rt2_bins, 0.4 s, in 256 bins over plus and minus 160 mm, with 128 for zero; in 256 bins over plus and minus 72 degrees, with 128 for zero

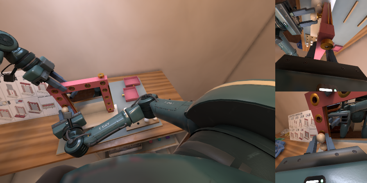R 537 58 187, 99 6 -8, 6 -100 0, 28. L 573 13 297, -13 -42 -90, 95 -32 1, 31. Base. Head -35 44. Camera 95 -47 605, 59 -41 -69, -57 -82 0

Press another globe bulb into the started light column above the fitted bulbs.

0 129 123 128 128 128 125 255 128 128 128 128 128 128 255 128 128 128 128 128
